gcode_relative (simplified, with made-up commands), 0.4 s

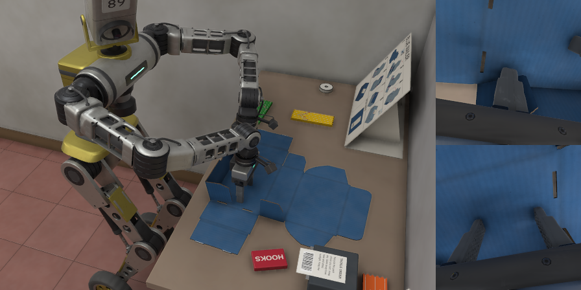R 496 -63 15, 1 0 -100, 2 -100 0, 70. L 436 68 27, 1 -20 -98, 2 -98 20, 0. Base. Camera 833 -992 985, -32 71 -63, 91 41 -1

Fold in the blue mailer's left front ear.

T1 G91 G1 X0.0 Y0.0 Z0.0 A0.0 B0.0 C0.0 S70.4
T2 G91 G1 X10.6 Y3.8 Z-3.2 A1.1 B-0.1 C0.6 S0.0
